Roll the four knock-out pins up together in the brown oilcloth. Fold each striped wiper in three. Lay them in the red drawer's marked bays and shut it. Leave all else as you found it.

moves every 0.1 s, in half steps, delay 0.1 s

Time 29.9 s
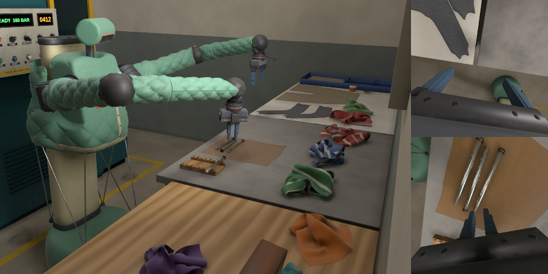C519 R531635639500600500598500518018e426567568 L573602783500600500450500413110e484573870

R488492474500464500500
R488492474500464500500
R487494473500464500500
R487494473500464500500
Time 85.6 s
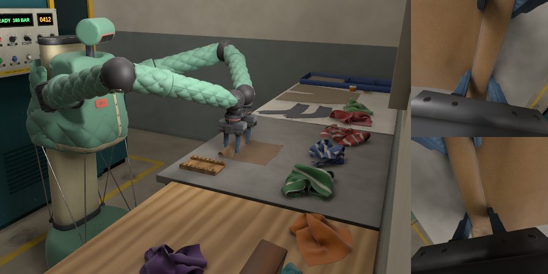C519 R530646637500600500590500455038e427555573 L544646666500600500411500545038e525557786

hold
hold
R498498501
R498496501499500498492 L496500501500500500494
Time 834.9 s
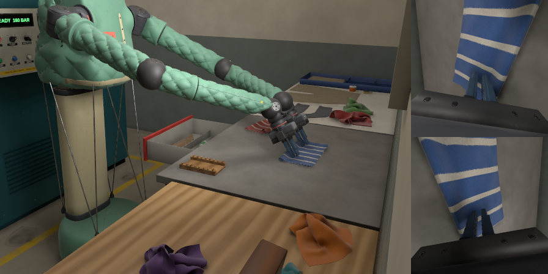C519 R595645623549583474573445460010e449561615 L613645657548583473427555539010e525582782

L494516502
hold
R494514500
R492510502 L495512504
R490506503 L491508505
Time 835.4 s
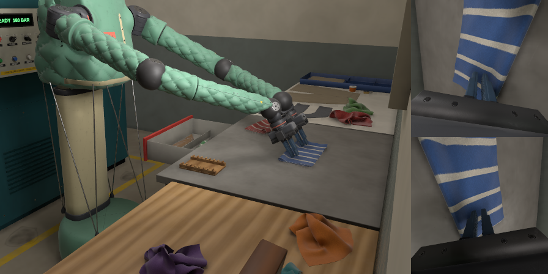C519 R595645623549583474573445460010e449561615 L613645657548583474427555539010e525582782

hold
hold
hold
R483500507 L486500509
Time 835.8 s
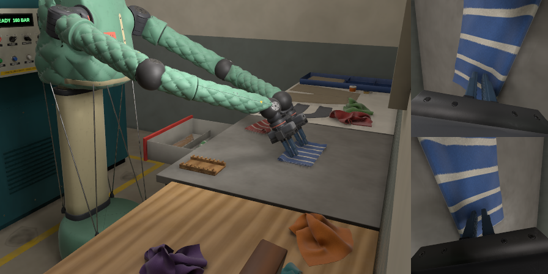C519 R595645624548584474574445460011e448561614 L613645657548584474426555540011e525582783

R476494511 L477496513
R480494508 L480494510
hold
hold
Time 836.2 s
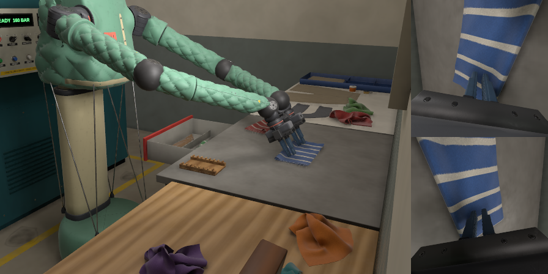C519 R592645625548584474574446460012e446561611 L610645659548584474426554540012e525582786

hold
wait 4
R496498499 L498498499
R496500499 L496498499
R489500504 L489498504
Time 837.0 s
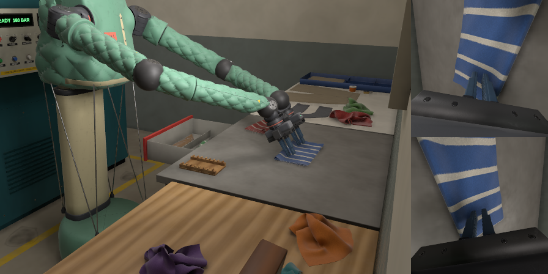C519 R592645625548584475574446460012e446560611 L610645659548584474426554540012e525582786

R482500510 L482498510
R473500515 L473498515
R467500516 L467498516
R464500518 L465498517
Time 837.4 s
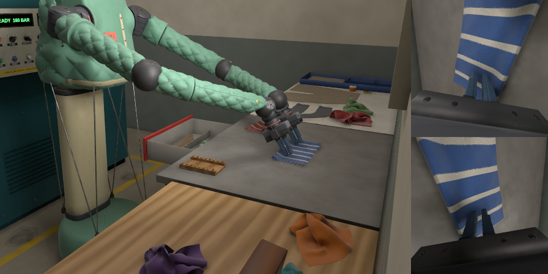C519 R588645627548584475574446460012e443561608 L606645662548584474426554540012e525583791

R464500519 L464498519
R464500519 L464498518
R464500519 L466498519
R464500519 L466498519
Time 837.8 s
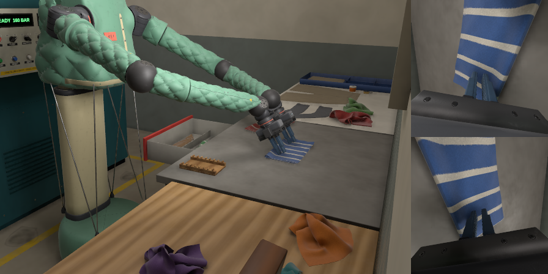C519 R581645631548584475574445460012e439561603 L599645665548584474426554540012e524585798

R464500518 L464500519
R464500519 L464500519
R464500519 L465498517
R464500519 L464498518
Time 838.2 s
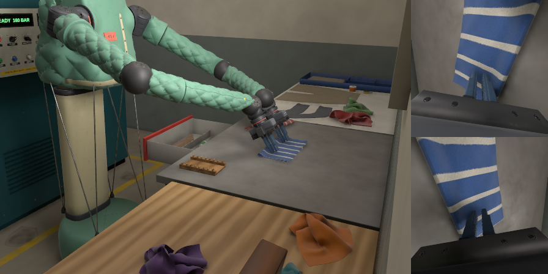C519 R574645635548584475574445460012e435562600 L592645670548584474426554540012e523586804

R465500517 L465498517
R471500515 L473500515
R480500508 L480500508
R489500505
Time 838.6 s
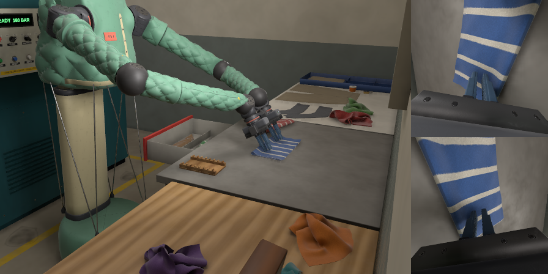C519 R568645639548584475574446460012e433563598 L587645673548584474426554540012e522587808

L496498501
hold
R498500499
R496500499 L498498501
R489498504 L489498505
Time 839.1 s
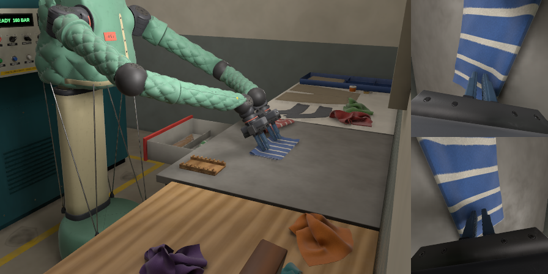C519 R568645639548584475574446460012e432563597 L586645673548584474426554540012e522587809

R478498511 L480498510
R468498518 L467496516
R459498523 L460496521
R455498524 L457498524
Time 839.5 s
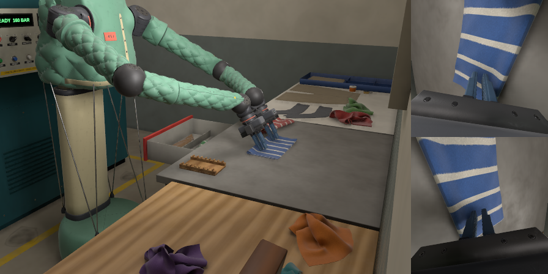C519 R564645641548584475574446460012e431563596 L582645675548584474426554540012e522588811

R455498522 L455498524
R455498522 L455498524
R457498524 L456498522
R457500524 L457498524
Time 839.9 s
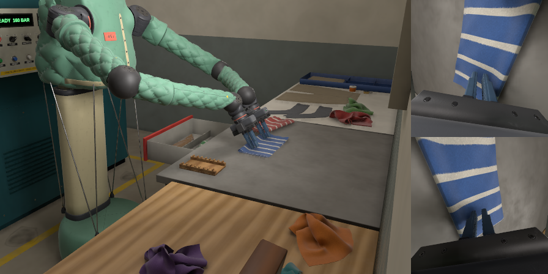C519 R555645647548584475574446460012e426565592 L573645681548584474426554540012e520589820

R457500524 L457498524
R457500524 L456498522
R455500524 L457498524
R455500524 L457498524
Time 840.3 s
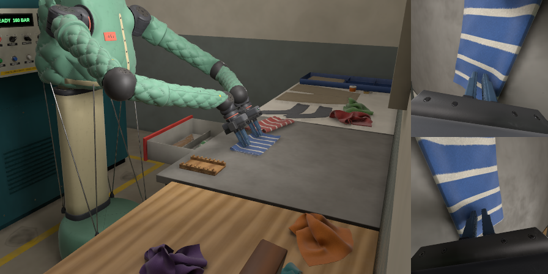C519 R546645652548584475574445460012e422567590 L564645686548584474426554540012e518590826

R455500524 L457498524
R457498524 L456498522
R457498524 L455498524
R457500524 L457498524
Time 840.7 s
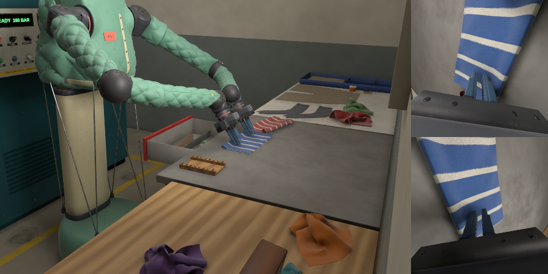C519 R537645657548584475574446460012e419569589 L556645691548584474426554540012e515591831

R457500524 L457498524
R458498526 L458498526
R460498525 L458500528
R460498527 L460498527
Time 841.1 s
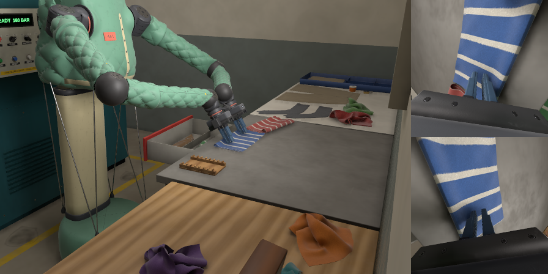C519 R530645661548584475574446460012e417570588 L548645696548584474426554540012e514591836

R462498526 L460498527
R463500528 L460498527
R461498529 L458500528
R460498527 L458498528
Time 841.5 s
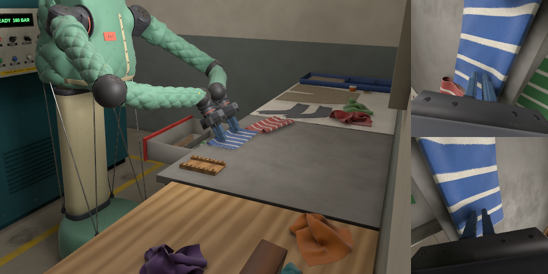C519 R522645667548584475574446460012e415573588 L540645702548584474426554540012e511591842

R462498526 L463498528
R471498521 L469500522
R479498515 L477498513
R489498505
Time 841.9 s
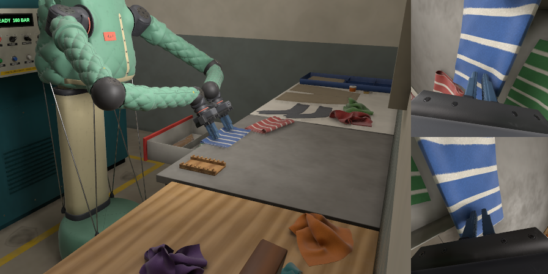C519 R515645673548584475574446460012e414575588 L533645707548584474426554540012e509591847

hold
hold
hold
R496490501499500498500 L496490501499500498500
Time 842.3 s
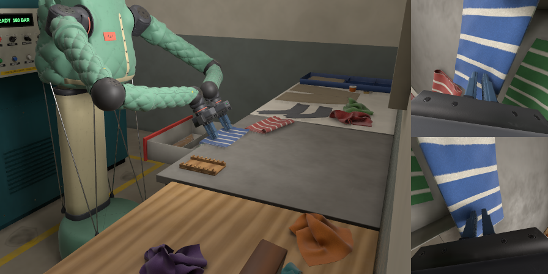C519 R514645673548584475574446460012e414575588 L532645708548584474426554540012e509591848

R494482502499500496503 L496482501499500496503
R494472502497500497500 L494474502499500496503
R492468502496500495508 L490468503498500494508
R482468510492500488500 L482468510494502487500
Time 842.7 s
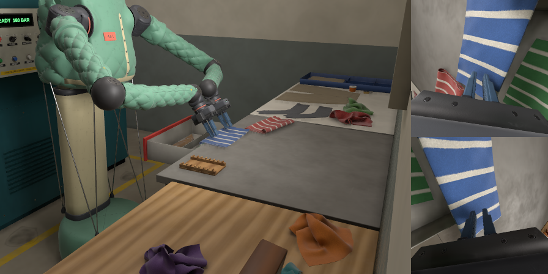C519 R514641674550583473573444461020e414574588 L531642708549583473427556539020e509590848

R469472516489498478508 L469470516487502479508
R459476523485496471500e494510500 L457476524485504471500
R455482524484496469506e492514502 L453480525484504469506
R457494524484498467500e494524508 L455494522482504468500
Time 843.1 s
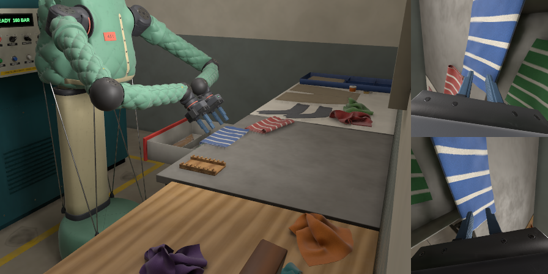C519 R506636678564569467562428469034e412576587 L524636713563569464440572535034e504591857

R458508521484498467506 L459506523482504468506
R462518520484498467500 L462518520482504468500
R464520518484500467504 L466520519482504468504
R469524516484500469500 L469524516482504470500
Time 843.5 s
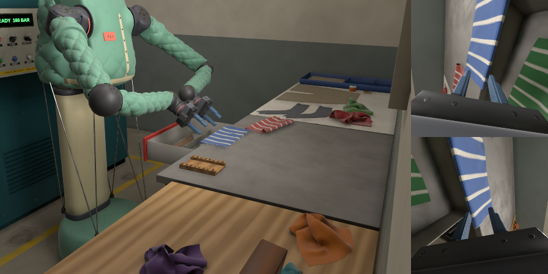C519 R499639683578548461543413478044e410583590 L516639717575549455459587525044e495595865

R478526511487500473500e501532523 L476526511484504474500
R490528503492500480500e503522518 L489528504488502481500
R499526498494500487500 L499526498492500488500
R503522497496500493500 L503520495496500493500
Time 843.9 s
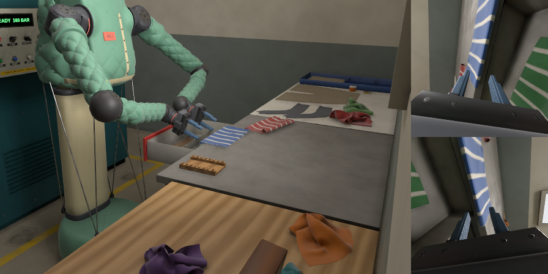C519 R496644684584534458530406485044e410588593 L514644719580534450471594518044e490599868

R501512498498500494500 L501512496e501504491
R499504498 L499506498499500496500e506500492
L500500500499500498500e505500494
hold
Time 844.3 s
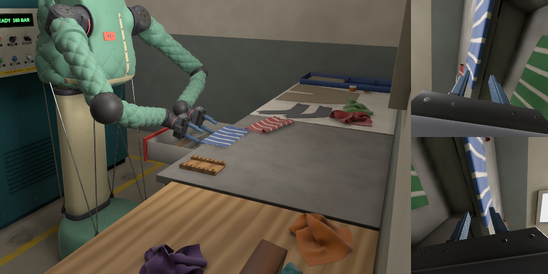C519 R497647684585531458527405486044e410590595 L514647718581531449474595516044e489600867

hold
R503500495 L501498498
R508502493 L506500494
R514504490 L514504491
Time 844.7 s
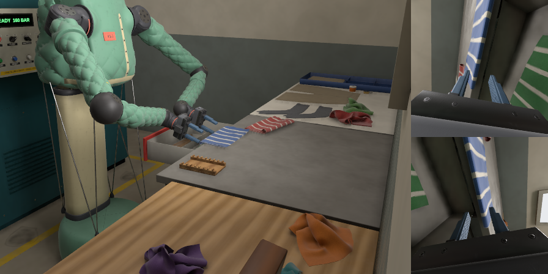C519 R498647683585531458527405486044e410590595 L515647718580531449474595517044e489600867

R515504487 L518504490
R519504486 L517504488
R519502486500500500497e508490500 L517502488
R519500488 L517500488
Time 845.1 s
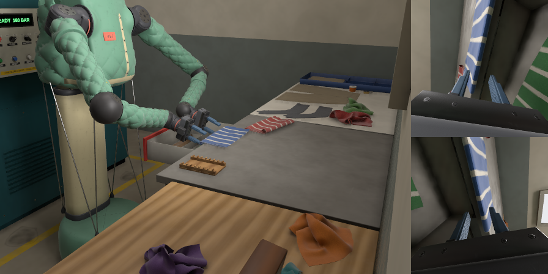C519 R502649680585531458527405486044e410589594 L519648716580531449474595516044e490601864

R519500488 L519500488
R514500491 L514500490
R508498493 L508498493
hold
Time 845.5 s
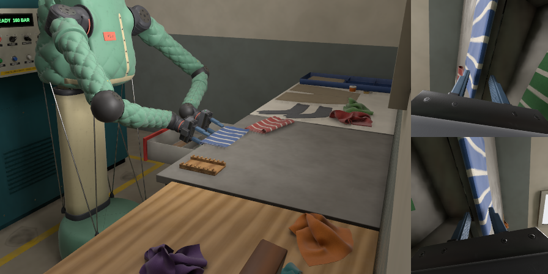C519 R506649678585531458527405486041e411588594 L523649714580531449474595517044e491601863

hold
hold
R498496499500500500493 L499494498500500500490
R499494498500500500484 L499492498500500500481
R501492498 L501492498
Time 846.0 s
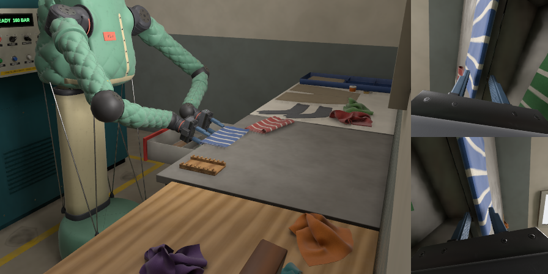C519 R506649678585531458528405486039e411588594 L523649713580531449474595516044e491601863

R501490498500500500489 L499492498500500500479
L501492498
R499492498500500500491 L499492498500500500492
R501492498 L501492498
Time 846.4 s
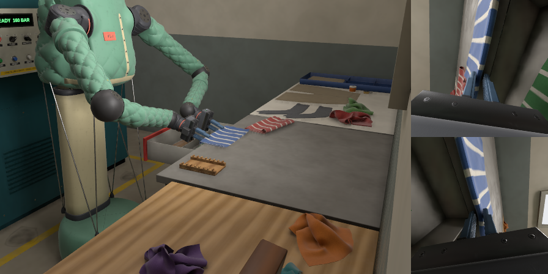C519 R506648678585531458528405486008e411587593 L524648713580531449474595516008e492601863

R501490498499500498495 L499490498499500498495
R502492499 L501490498
R499494498500500500500 L499492498
L499494498
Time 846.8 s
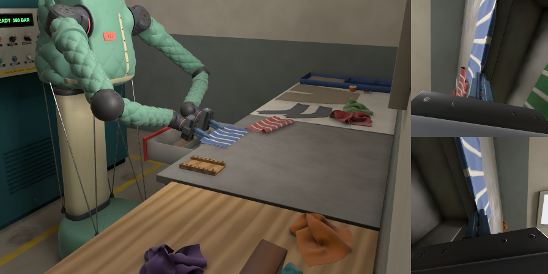C519 R507646678585530458527405486003e411587593 L524646713581530449474595516003e492601862

hold
hold
R498492501501500504500 L498492499501500504500
R496486501502500506500 L496486499502500508500
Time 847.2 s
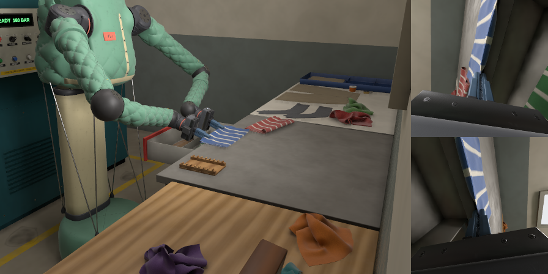C519 R507646678585531458528405486003e411586593 L524646713580531449473595516003e492601862

R494478502505500509500e506484494 L496478501503498510500e518484497
R492474502507502510500e506482492 L494474502504498511500
R492472502506502513500 L494472502506498513500
R492472500507502515500 L494470502507498515500
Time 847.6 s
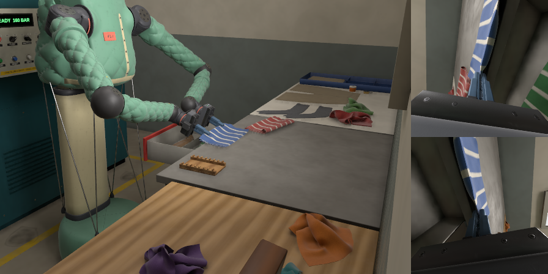C519 R506642678582539459535408482003e412583591 L524642713578539451466592519003e495597863

R492466500507500517500 L492466502507500517500
R492462502509500516500 L490464501508500519500
R493460504510500518500 L492460500508500519500
R492462502510500520500e507470489 L494460502510500520500
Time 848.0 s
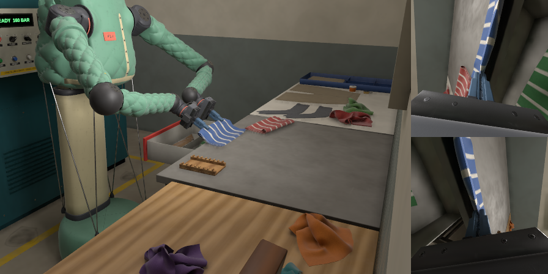C519 R505636679578549461544413477003e412580589 L523636713573549453456587522003e498594863

R492460502510500520500e509468489 L492458502510500520500
R492458502510500518500e507470489 L492460502510500520500
R491460505510500518500 L490460503510500518500
R491458505510500518500 L491458505510500518500
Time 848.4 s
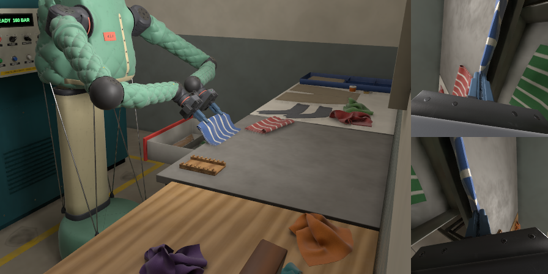C519 R504627679569563465556423471003e413573586 L522627714565563458443577529003e503587862

R489458505508500519500 L489456505510500518500
R488458508508500519500 L488458508510500518500
R490464516509500516500 L490466516509500516500
R494472523509500514500 L494472523507500515500
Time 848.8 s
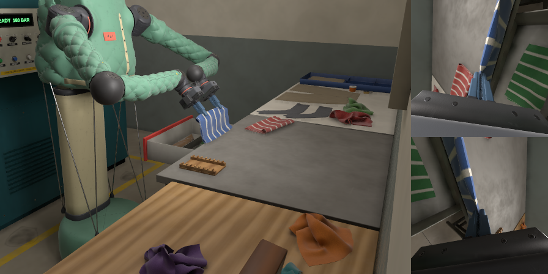C519 R502619681560574470566432467003e415569585 L520619716556573462434568534003e507581861

R499486532505500511500e529496518 L499486532505500511500
R504498539502500508500e535502527 L504496539504500507500
R505506542 L505504542
R504510539501500504500 L506508540501500504500
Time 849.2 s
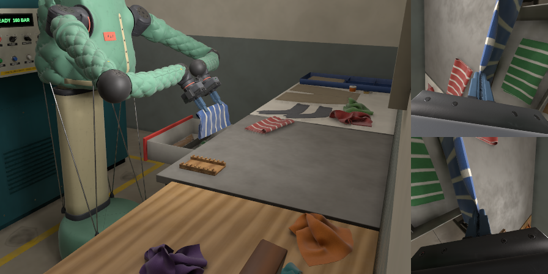C519 R503618689556578471569437465003e421569590 L521618724552578464431563535003e506575868

R505516536 L505516536
R506522534 L506524532
R507530529 L507530529
R508534527 L510532526
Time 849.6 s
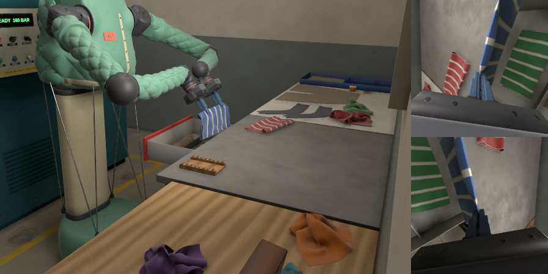C519 R505623696555579472570438465003e426573596 L523623731551578464430562536003e502571875

R510536526502500499500 L511536528
R510534526 L510534526
R510534526e517518528 L508534525
R508534525e517516528 L508534525
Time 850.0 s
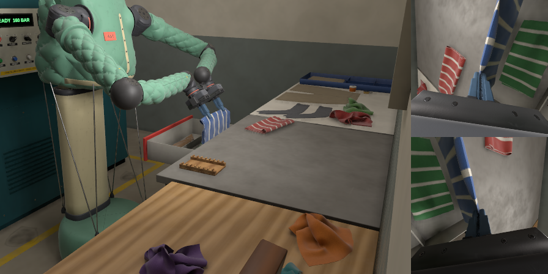C519 R508631702555579472570438464003e428578602 L525631736551578464430562536003e499570880

R506534519 L506534519
R503536516 L502536514
R503536510 L501536510
R501534504 L502534506e501506496
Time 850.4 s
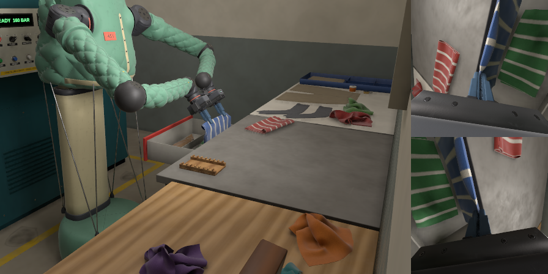C519 R509639705555579472570438464003e430582606 L527639740551578464430562536003e497570882

R499534504 L499534504
R499534504 L499532504
R499526504 L499526504
R499514502 L499516502
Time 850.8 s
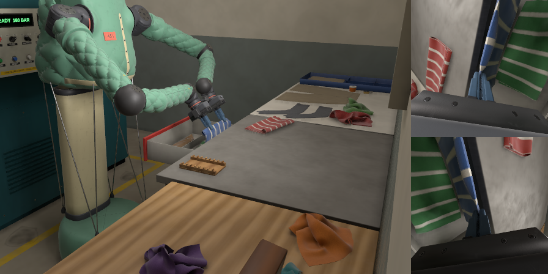C519 R510646706555579472570438464003e429586607 L527646741551578465430562536003e496571882

R498506501 L498506501
hold
hold
hold
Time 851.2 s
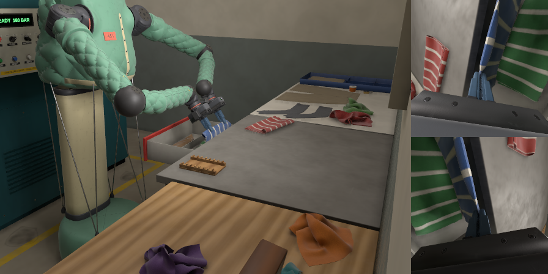C519 R510647706555579472570438464003e429586608 L527647741551578464430562536003e496572882

hold
hold
hold
hold
hold
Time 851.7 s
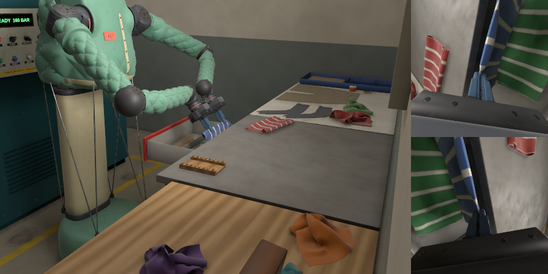C519 R510647706555579472570438464003e429586608 L527647741551578464430562536003e496572882

hold
R494500502 L494500500
R490502503 L490502503
R487504506 L487504504
R485506507e504502505 L485506507
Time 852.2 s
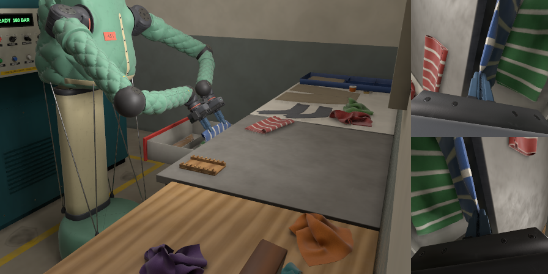C519 R509648707555579472570438464003e428587608 L526648742551578464430562536003e495572882

R485510505 L485510505
R487514504 L487514504
R487516504 L489516504
R487516506 L487516506
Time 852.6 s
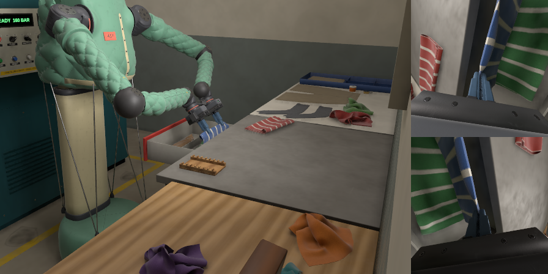C519 R506652708555579472570438464003e428589609 L524652743551578464430562536003e494573883

R485516507499500498500 L485516507499500498500
R483516507 L481516508
R481516508498500499500 L480516508499500498500
R480516508499500498500 L480516508499500498500
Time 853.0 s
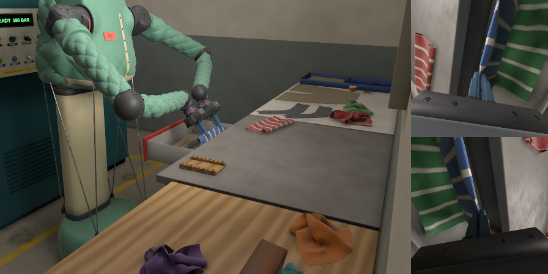C519 R503655710556578472570437465003e427591610 L521655744552578464430563535003e493575884

R480518508499500498500 L480518508499500498500
R479520506499500498500 L478520509499500498500
R478520509499500496500 L478520509499500496500
R478522509e499514511 L478520509
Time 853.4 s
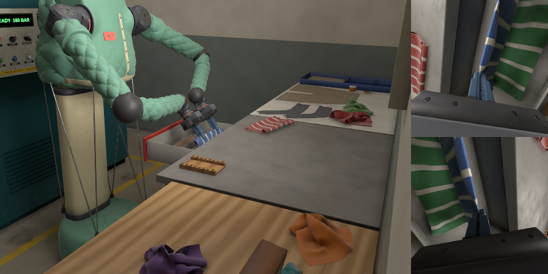C519 R500660711557577471568436465003e425595611 L517660746553576463432564535003e490576885

R478522509498500499500 L478520509499500498500
R480520508498500499500 L478522511499500498500
R478520509499500498500 L480520510
R476520510499500498500 L478520509499500496500
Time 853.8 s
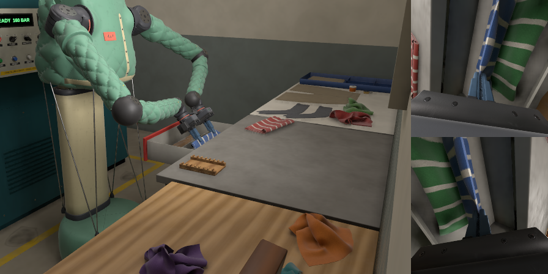C519 R496664713558576470568435466003e425597613 L513664748554576463432565535003e489578886

R476520510499500496500 L476520510
R476518511 L476518511499500496500
R476518511499500498500 L478516511
R478518511499500498500 L476518510499500498500
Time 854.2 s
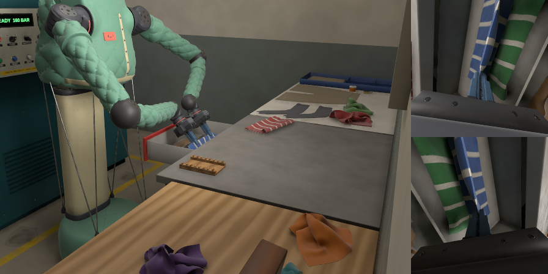C519 R491669716560574470566433466003e422601615 L509669751556574462434567534003e485580887

R478518509499500496500e499512511 L478518509498500499500
R478518509 L478518509
R480516508 L480516508499500498500e498504499
R481514508 L481512508
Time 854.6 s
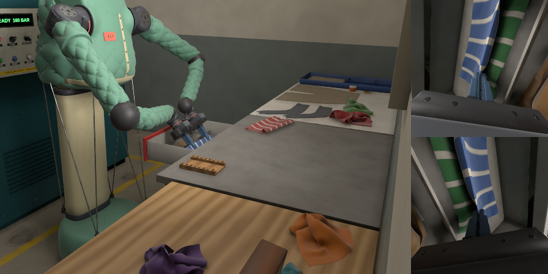C519 R487673718561573469565432467003e421604617 L505673752556573461435568533003e483582888

R487508506 L487510506
R490506503 L490508503
hold
hold
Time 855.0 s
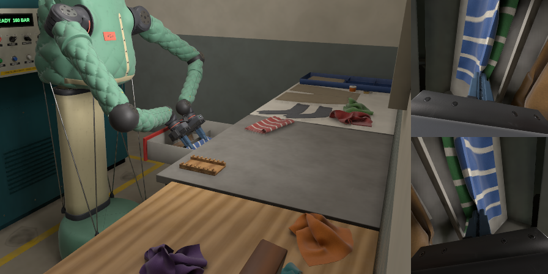C519 R485675719561573469565432467003e421605617 L503675753557573462435568533003e483583888

hold
R498498501500500500510 L498496501500500500510
R498498501500500500504 L498496501500500500504
R498496501500500500507 L498496501500500500507
hold
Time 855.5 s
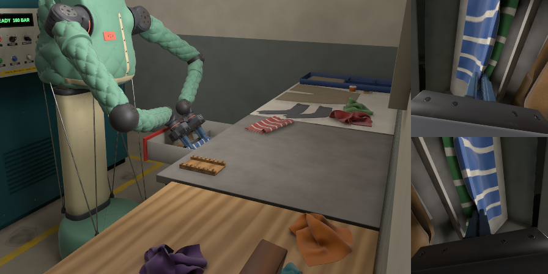C519 R485675719561573469565432467006e421605617 L503675753557573462435568533013e483582888

R496496499500500500510 L496496499500500500509
R494494500 L494494500
R492490502 L492490502
R487484506 L488484508
